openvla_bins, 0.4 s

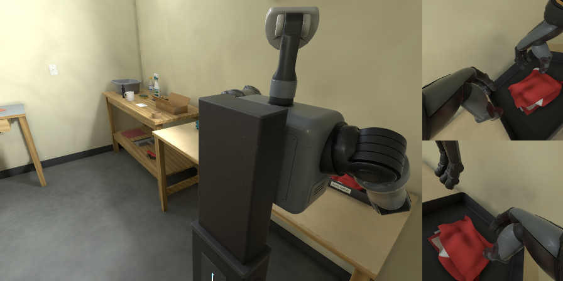R 751 165 1105, -7 86 50, 65 -34 68, 41, tips 17 18 124, 26 76 125, 6 76 125, -15 76 121. L 628 76 1172, 12 92 37, -88 27 -39, 41, tips 17 -18 124, 26 -76 124, 6 -76 125, -15 -76 121. Base. Camera 1448, 2 -92 -40

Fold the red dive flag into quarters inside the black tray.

110 129 133 131 148 131 110 128 128 128 128 128 128 128 128 128 128 128 128 90 108 133 138 127 117 111 128 128 128 128 128 128 128 128 128 128 128 128 128 128 128
